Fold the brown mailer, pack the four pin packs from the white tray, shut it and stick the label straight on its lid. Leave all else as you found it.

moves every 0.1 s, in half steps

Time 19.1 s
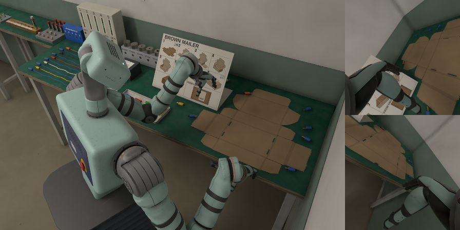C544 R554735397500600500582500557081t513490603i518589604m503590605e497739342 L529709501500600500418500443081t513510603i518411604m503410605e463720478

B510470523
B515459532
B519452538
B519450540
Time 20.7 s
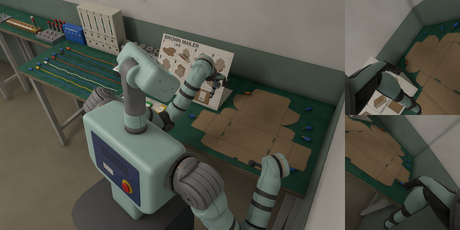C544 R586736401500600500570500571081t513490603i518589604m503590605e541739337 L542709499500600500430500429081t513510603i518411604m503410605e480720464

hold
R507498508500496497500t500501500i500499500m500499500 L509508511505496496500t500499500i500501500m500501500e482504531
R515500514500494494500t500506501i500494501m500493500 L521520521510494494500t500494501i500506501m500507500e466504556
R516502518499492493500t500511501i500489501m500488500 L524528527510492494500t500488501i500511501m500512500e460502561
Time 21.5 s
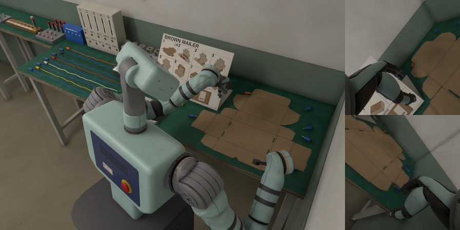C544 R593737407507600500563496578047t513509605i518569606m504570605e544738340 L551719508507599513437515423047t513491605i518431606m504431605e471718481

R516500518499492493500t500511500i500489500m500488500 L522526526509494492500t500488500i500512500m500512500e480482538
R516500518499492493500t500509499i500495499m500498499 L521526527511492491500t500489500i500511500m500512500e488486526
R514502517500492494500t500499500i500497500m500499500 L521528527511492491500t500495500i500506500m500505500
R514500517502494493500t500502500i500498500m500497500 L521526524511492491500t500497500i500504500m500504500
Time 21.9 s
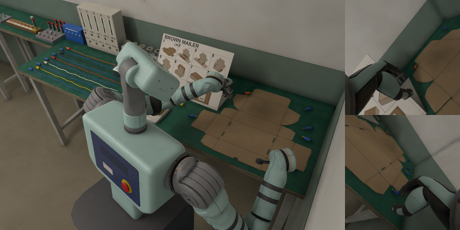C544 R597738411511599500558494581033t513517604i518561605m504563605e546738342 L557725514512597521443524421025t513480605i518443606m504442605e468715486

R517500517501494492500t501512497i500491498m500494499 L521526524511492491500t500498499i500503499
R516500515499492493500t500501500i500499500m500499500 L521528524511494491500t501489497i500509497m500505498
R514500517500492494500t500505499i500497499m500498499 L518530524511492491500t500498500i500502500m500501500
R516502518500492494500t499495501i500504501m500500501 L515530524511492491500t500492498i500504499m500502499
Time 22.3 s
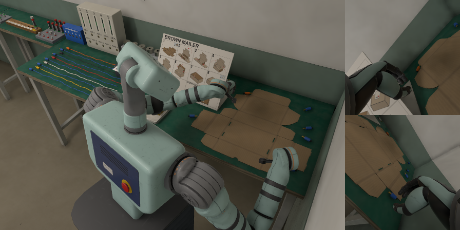C544 R601739415516599500553491585023t513523604i518557605m504559604e548737344 L562732520516594530450534420015t513474604i518448605m504445605e469714486

R514502517499492493500 L514530525511492491500t499503501i500496501m500499501
R513502515499492493500 L513532524511492491500i500496501
R514502517500492494500 L514532522511494491500
R514504517502492493500 L514532522510494494500
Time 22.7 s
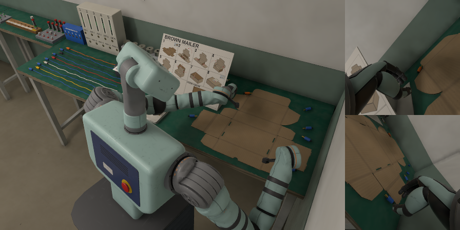C544 R606740419520598501547489588028t512519604i518560605m504559606e550736346 L566740525520590538457543421019t512476604i518445605m504445605e471714485

R513508515502492493500 L511534522510492494500
R513510515500492494500 L506542516
R513510515499492493500 L501546507
R510510515499492493500 L496538501
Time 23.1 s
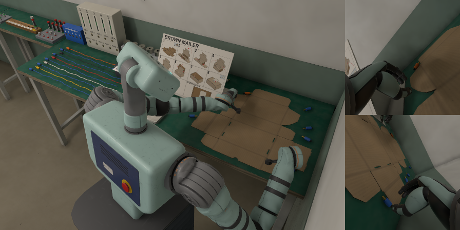C544 R609744422525597502541487590028t512519604i518560605m504559606e551735347 L568750529520588542460547421019t512476604i518444606m504445605e475713482

R509510513500492494500 L495528497
R506508510500492494500 L496522495
R504504507500494494500 L496520495
R500500503500496494500 L496510498
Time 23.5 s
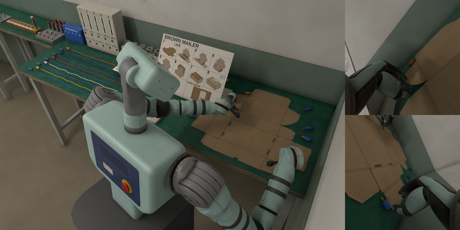C544 R611746424529596503535486592028t512519604i518560605m504559606e552735347 L568755528521588542460547421018t512475604i518444606m504445605e476714480

hold
R498498501500500500500 Lt500503501
Lt500504501
R498502501
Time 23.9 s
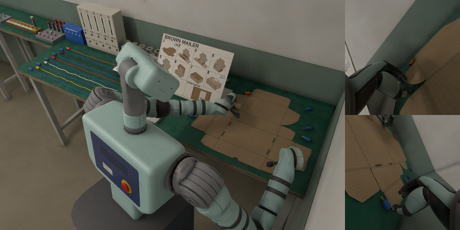C544 R611746424529596504535486593028t512519604i518560605m504559606e552735347 L568755528521588542460547421017t512475604i518444606m504445605e476714480

R499526498e487510503 Lt500505501
R502548496e479514500 Le503494503
R502544499500500500500
R500530500 Lt501506502
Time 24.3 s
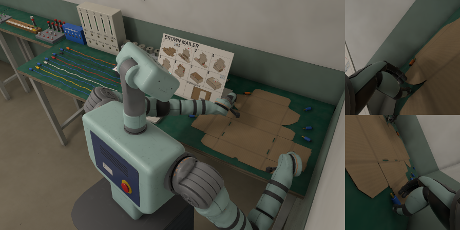C544 R612755424529596503535486593028t512519604i518560605m504559606e548737347 L568755528521588542460547421018t512475604i518444606m504445605e476713481

R497514500 Lt501506502
hold
Rt501504501i500495500m500494500 Lt501507501
Lt500507501
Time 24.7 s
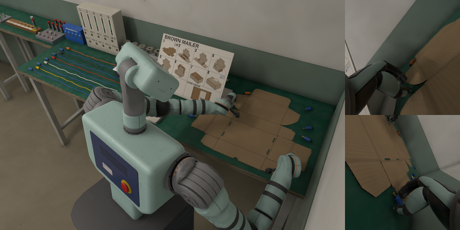C544 R612756424529596503535486593024t511520605i518557605m504556606e548737347 L568755528521588542460547421018t513475605i518444606m504445605e476713481

Rt502505500i500495500m500494500 Lt500508501
Rt502507500i500495500m500494500
Ri500495500m500494500
Rt501506500i500494500 Lt500509501
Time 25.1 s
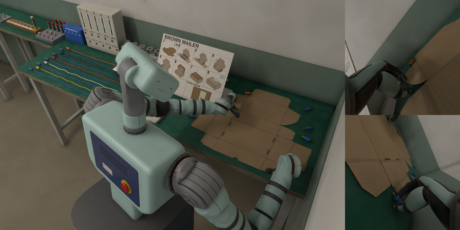C544 R612756424529596503535486593013t512525605i518551606m504550606e548737347 L568755528521588542460547421018t513475604i518444606m504445605e476713481

Rt501506500m500500499
Rt501506498i500497499m500498499
R500500500t502511496i500495497m500496498 Lt500509501
Rt503514495i499492497m500494498
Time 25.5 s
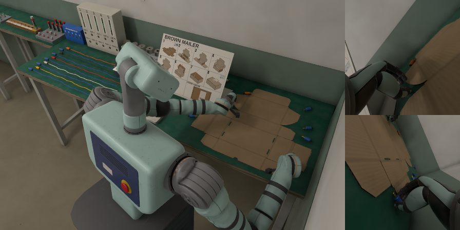C544 R612756424529596503535486593010t512527604i518550605m503549605e548737347 L568755528521588542460547421019t513476604i518444606m504445605e476713481

Ri499492497 Lt500510501
Rt502513496i499491497
hold
hold
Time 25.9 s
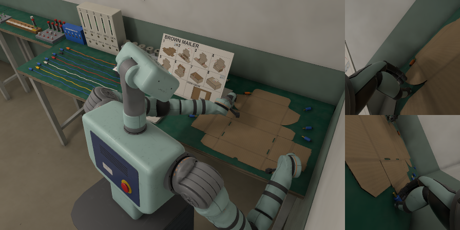C544 R612756424529596504535486593009t512527604i517550605m503549605e548737347 L568755528521588542460547421019t513476604i518444606m504445605e476713481

R501458504504502499500
R506420516510502496500 Lt500510502
R514424543512504495500t501509497i500494498m500497499
R522446568512504495500
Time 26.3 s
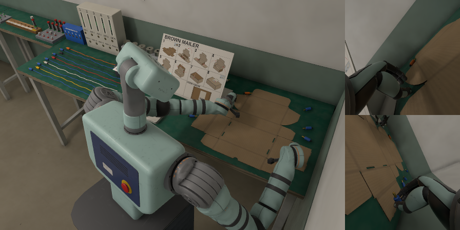C544 R615743431532594509537479591010t512527604i517550605m503548605e552735351 L568755528521588542460547421019t513476604i518444606m504445605e476713481

R527470583512504495500t501510497 Lt500511502
R528486590512504495500t501512496i500493497m501496498
R526496591512502492500t501513496i500492497m501495498 Lt500511501
R524504591512502492500t501514496
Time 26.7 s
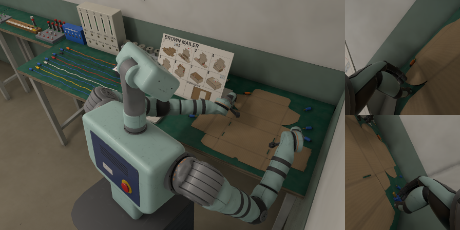C544 R622741450535592517538470588009t512527604i518549605m504548605e556732366 L568755528521588542460547421019t513476605i518444606m504445605e476713481

R522508592513504494500
R519512592513504494500
R516518592512504492500 L496504498
R515522590510504494500 Lt500511501
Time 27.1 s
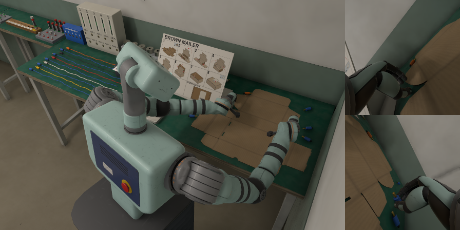C544 R627745471539589523539461583009t512527604i518549605m504549605e558726381 L568755528521588542460547421019t513476604i518444606m504445605e476713481

R514526589513502494500
R513530582513502494500
R506530556512504492500
R501530526510504494500 Lt500512502
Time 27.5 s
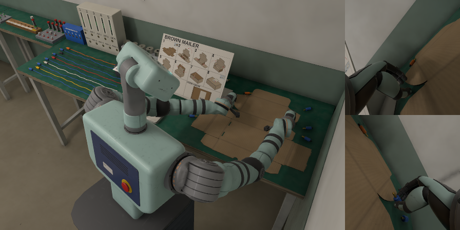C544 R630752487544585530539452579009t512527604i518549605m504549605e558716396 L568755528521588542460547421020t513477604i518444606m504445605e476713481

R499526508507502496500
R497520500t501511496i499494498m500496498
R496510498t501509497i499495498
hold
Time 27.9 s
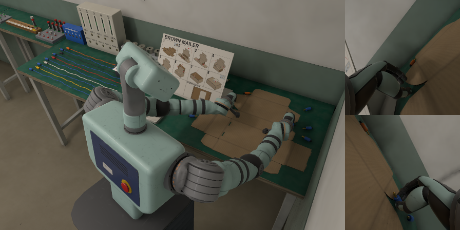C544 R630756487545584532539450577009t511528604i517550605m504549606e558715398 L568755528521588542460547421019t513476605i518444606m504445605e476713481

Rt502510498i500493498m500495498
Rt502511497i500492498m500494498
Rt502512496i500491497m500494497
R495502494 L493504492t499513501
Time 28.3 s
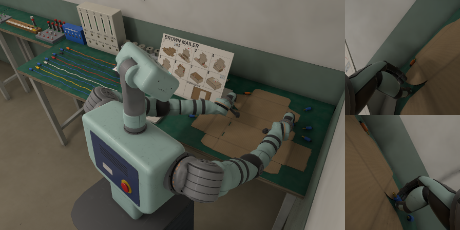C544 R630756487545584532539450577009t511528604i518550605m503549605e558714399 L568755528521588542460547421019t513476605i518444606m504445605e476713481

R490502485 L490504482
R484502469 L485502471
R479500455 L481502460
R478500450 L480502456500500500500t499513501
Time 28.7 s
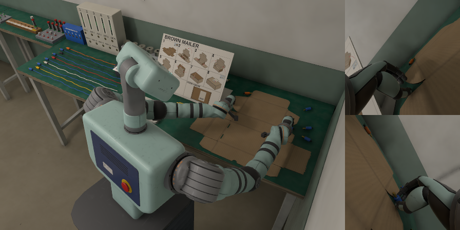C544 R626756480545584532539450577009t511528604i518550605m503549605e555723391 L565755521521588542460547421020t513477604i518444606m504445605e472718480

R478500450 L480504456
R478500450 L480504456
R479500452 L480504456e485520489
R479500452 L482504458
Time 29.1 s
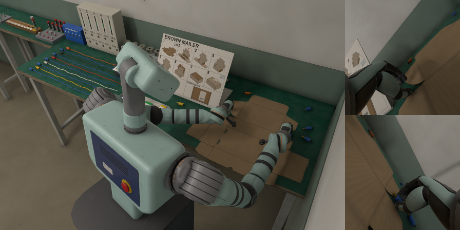C544 R622756471545584532539450577009t511528604i518550605m503549605e551732380 L561755513521588542460547421020t513478604i518444606m504445605e467724478

R479500452 L482504458
R479502452 L480504456
R479502452e480522462 L482504458
R482500458e482518468 L484504463
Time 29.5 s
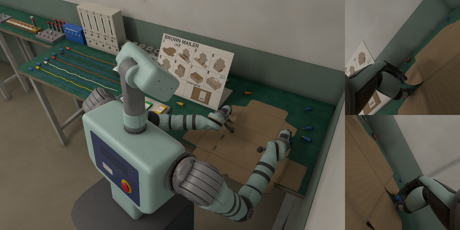C544 R617756460545584532539450577009t511528604i518550605m503549605e546737371 L557755503521588542460547421020t513478604i518444606m504445605e464728474

R487500466t503511497e488512474 L488504471t500511501
R490502477 L490504479
R493498482 L493500485
R498486494 L496486495
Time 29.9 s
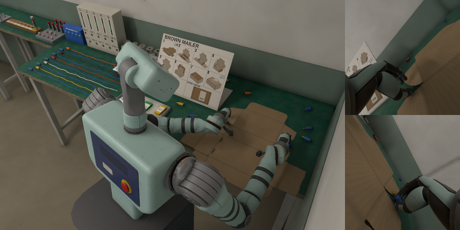C544 R616755456545584532539450577009t512528604i518550605m503549605e544739366 L556755499521588542460547421023t513480604i518444606m504445605e462731472

R503474503 L501476504t500510502
R501476504t501508498i499494498m500496499 L501478504t500505501
L498488501t500493500
Rt501509497m500497499 Lt500490499
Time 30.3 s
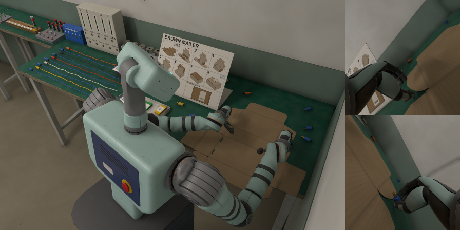C544 R616752456545584532539450577009t513527605i518550605m503548605e545739367 L556752500521588542460547421027t513484606i518444606m504445605e463730472

hold
Lt500495499
hold
R497496500 L497496500
R496494498
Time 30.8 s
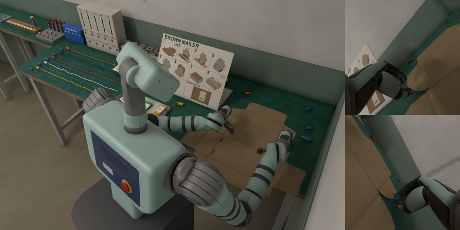C544 R616752456545584532539450577009t513527604i518550605m503548605e545739367 L556751500521588542460547421020t513477605i518444606m504445605e463730472

hold
hold
hold
R516494494488496505500
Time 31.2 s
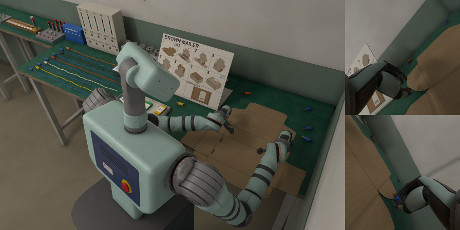C544 R616752456544584531539451578009t513527604i518550605m503548605e545739367 L556751500521588542460547421020t513477605i518444606m504445605e463730472

R535492485477494510500
R541494483475492511500t500511497i500493497
R541494483475492511500t500512496i500492497m500496498
R540496481474492512500t500513496
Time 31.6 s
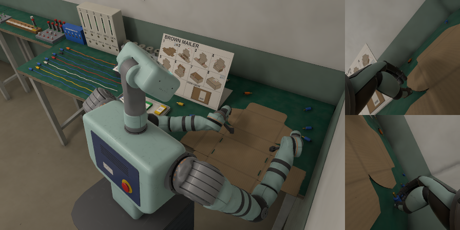C544 R626752452535592516537471588009t512527604i518549605m503548605e557731367 L556752500521588542460547421020t513477605i518444606m504445605e463730472

R537500484475494511500
R523508490478494508500
R512514495484496506500t502513496
R503512500
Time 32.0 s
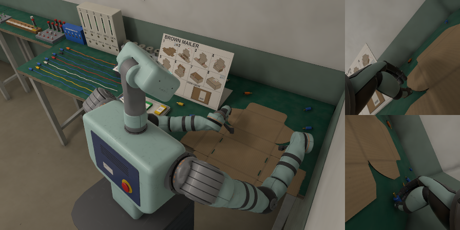C544 R631755450529596504535485592009t512527604i518549605m503548605e564724371 L556752500521588542460547421020t513477605i518444606m504445605e463730472

R497508500t501509498i499495499m501497499
R497504500t500503500i500498500m500499500 L496496498
Rt500499500i500501500m500501500
Rt500499500
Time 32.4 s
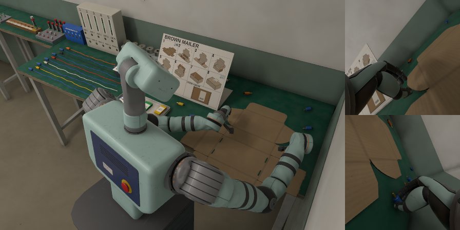C544 R631756450529596504535486592011t512526605i518550605m503549605e564724371 L556751500521588542460547421020t513477605i518444606m504445605e463730472

Rt500498500i500502500m500502500
Ri500502500m500503500
Rt500494500i500506500m500508500
Rt501493500i500506500m500509500
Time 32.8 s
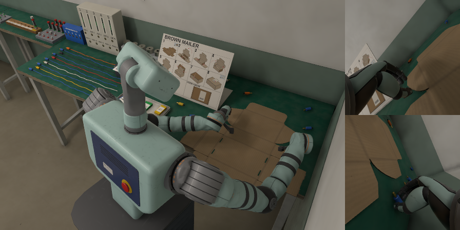C544 R631756450529596504535486592016t512524605i518553605m503553605e564724371 L556751500521588542460547421020t513477605i518444606m504445605e463730472

Rt501492500m500506500
Rt502493500i500503500
Rt502494500
Rt502494500
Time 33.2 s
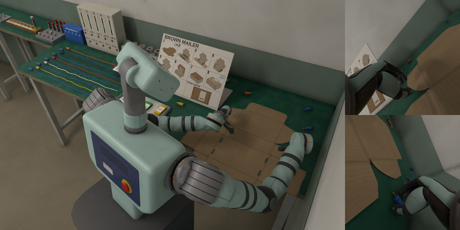C544 R631756450529596504535486592027t512519604i518558605m503559605e564724371 L556751500521588542460547421020t513477605i518444606m504445605e463730472

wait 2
Rt502497501
hold
Rt502498501
hold
Rt502499501
R497492500
R497466500
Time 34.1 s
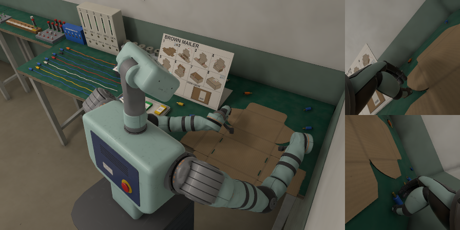C544 R631756450529596504535486592029t513517605i518558605m503559605e564724371 L556751500521588542460547421020t513477605i518444606m504445605e463730472

R494440505501500502500t500503500i499498500m500497500 L497496503t500501500i500499500m500499500
R479448540512502505500t499510500i499492500m500492500 L496488514501496502500
R462470575522506510500t499513499i500490500m500495500 L498482525501490504500
R455482592527508513500t499506500i500495500m500495500 L498480531501488504500
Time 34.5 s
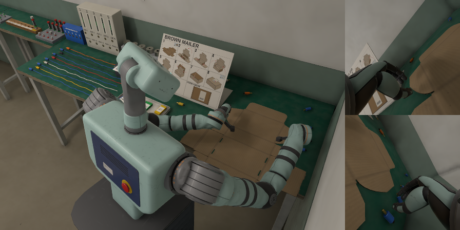C544 R627747459525596511538480590015t513525605i518552605m503553605e564722376 L556750503518588543462547420022t513478605i518444606m504444605e464729472

R454486593527508513500t499505500i500496500m500496500 L498480531501490504500e518482511
R453488592529508512500t500508497i500495498m500496499 L498480531501490504500e519480513
R448490590529508512500t500502500i500499500m500498500 L495482531501488504500
R443498584529508512500t501508498i500495499m500497499 L492486531501488504500
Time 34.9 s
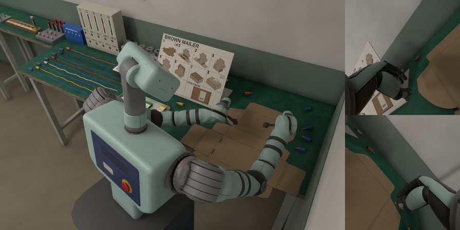C544 R617745480516594531547465581003t513532604i518547604m503549605e558722388 L556746510511589545468546417022t513478605i518443606m504444605e468726474

R441508575527506513500t502514495i499491497m501495498e472500535 L490498528501490504500
R462532544517504507500t500498500i500502500m501500500e486500517 L493526517
R486552512t499494502i500504501m500502501 L495548504
R497554497 L497544497
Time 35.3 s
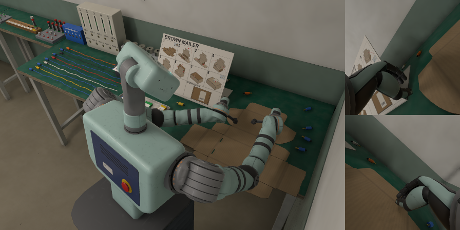C544 R609752492512590542551458575001t513533603i518547605m504547605e554723393 L554752515507589546470546416022t513478605i518443606m504444605e469725474

R499544496t500497501 L497526497500500500500
R497524497 L497510500
Rt499495501
Rt499491503
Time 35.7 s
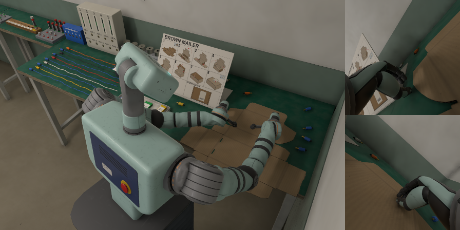C544 R608757491512590543551457574000t513537602i518548605m503548605e553723393 L554755514507589546471546416019t513475604i518443606m504444605e469725473

R501510502t499489503 Lt499504501
Rt499488504 L501502502
Rt498487504 L507504502t499505501
Rt498485504 L514504501
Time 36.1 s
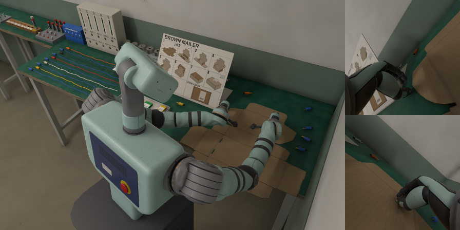C544 R609757491512590543551457574000t514537602i518548605m503549605e554723393 L555755514507589546470546416020t510476604i518443606m504444605e470725473

Rt498484504 L518506500t502505501
Rt498483504 L517506498500500497500t504506501
Rt498481504 L509506498498500483500
Rt498480504 L498504501495500470500t506508502
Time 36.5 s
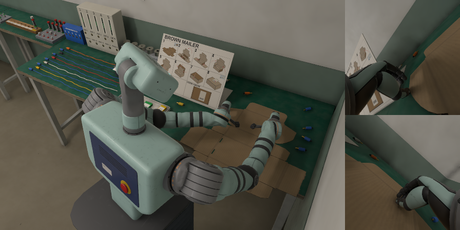C544 R609756491512589543551457574000t513536603i518548605m503549605e554723393 L558755513514588545475547416018t509475603i518443606m504444605e471724472

Rt498479504 L494504502494500463500t507509502
Rt498478504 L494504502496500461500t507509502e464518513
R500514500498500501500t498477504 L496506501496500461500t508509502
Rt498477504 L498504501496500461500t508509502
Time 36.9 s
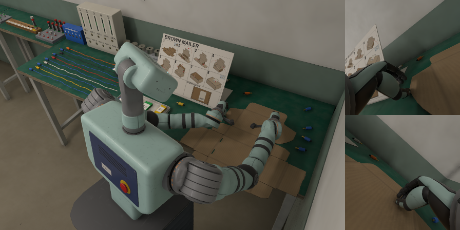C544 R609756491512589543552457574001t513535603i518548605m503549605e554722393 L556755514539582542488549414020t510476604i518443606m504444605e463728475

Rt498476503 L498504501496500461500t509509502
Rt499475503 L500504500493500464500t510510502
Rt499475503 L504504502485504476500t510509501
Rt499474504 L507500505478508490500t511510501
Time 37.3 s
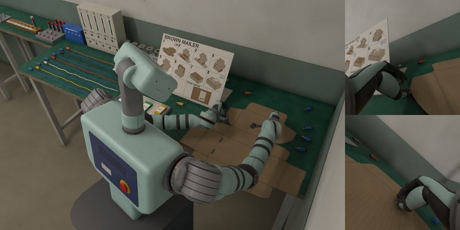C544 R609756492512589543551457574002t512533603i518548605m503549605e554722393 L556755514556576533496543410021t509477604i518443606m504444605e457731476

Rt499474504 L508498503476510497500t512510501
Rt500473503 L510496502476510497500
R499518496 L507496502473510497500t511507501e493488522
Rt500472502 L508492501475510495500t512506501
